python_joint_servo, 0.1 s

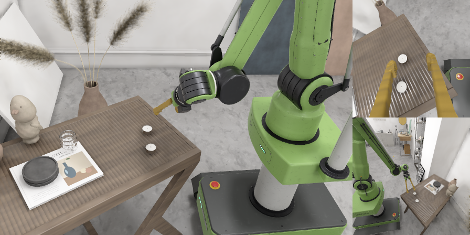R joints -14 14 156 -41 87 -86, 482 -59 148, 19 -62 -76, -97 -22 -7, 64. Torso joints 8. Camera 616 851 830, -14 -78 -61, -99 13 7
arm.servo_j([-0.250, 0.239, 2.731, -0.710, 1.526, -1.499])
arm.gripper.move(0.064)
torso.move(0.008)

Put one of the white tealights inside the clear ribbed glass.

arm.servo_j([-0.158, 0.347, 2.749, -0.601, 1.575, -1.490])
